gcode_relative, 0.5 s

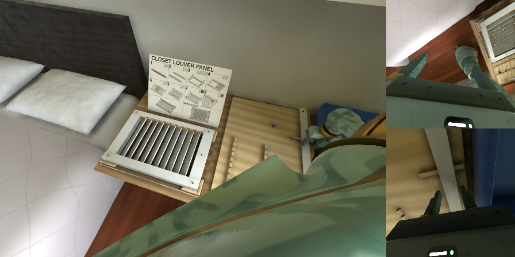R 153 -687 834, 3 -3 -100, -69 -72 0, 45. L 392 413 1368, 0 0 -100, 0 -100 0, 110. Base. Head -28 56. Camera 88 -34 1515, 49 -26 -83, -47 -88 0

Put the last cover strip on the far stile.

T1 G91 G1 X0.3 Y-0.1 Z-19.6
